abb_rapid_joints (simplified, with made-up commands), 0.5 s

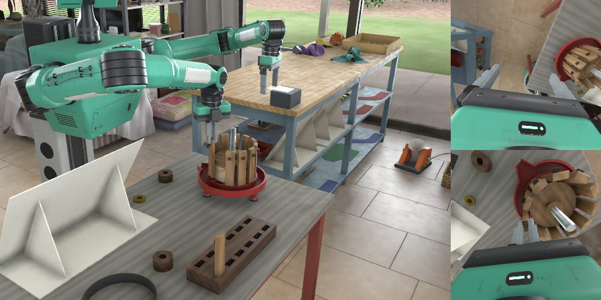R joints 109 13 -106 103 -74 75 -52, 496 36 207, 0 0 -100, 68 74 0, 11. L joints 97 62 -79 102 97 -106 41, 559 378 304, 0 -1 -100, 0 -100 1, 110. Torso joints 582. Base. Camera 1111 -1149 768, -39 82 -41, 90 44 2
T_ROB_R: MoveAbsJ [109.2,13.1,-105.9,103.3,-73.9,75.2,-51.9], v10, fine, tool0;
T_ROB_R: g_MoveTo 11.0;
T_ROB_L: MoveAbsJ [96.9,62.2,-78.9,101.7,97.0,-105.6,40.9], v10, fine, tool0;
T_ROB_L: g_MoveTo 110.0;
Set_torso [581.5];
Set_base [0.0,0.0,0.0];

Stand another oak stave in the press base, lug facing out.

T_ROB_R: MoveAbsJ [107.7,12.8,-107.1,103.5,-76.1,73.7,-51.3], v50, fine, tool0;
T_ROB_R: g_MoveTo 0.0;
